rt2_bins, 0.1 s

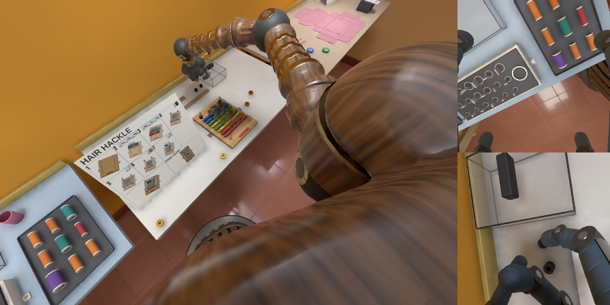R 927 -392 78, 36 -34 -87, -64 59 -49, 103, tips 0 -148 155, 27 0 179, 0 -26 114, -27 0 179. L 413 621 336, 0 0 -100, 50 -87 0, 195, tips 0 110 179, 110 0 179, 0 -110 179, -110 0 179. Base. Camera 90 -35 766, 40 -27 -88, -56 -83 0

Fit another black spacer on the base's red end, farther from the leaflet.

0 129 128 123 128 128 129 121 128 128 128 128 128 128 128 128 128 128 128 128 128 128 128 128 128 128 0 128 128 128 128 128 128 128 128 128 128 128 128 128 128 128
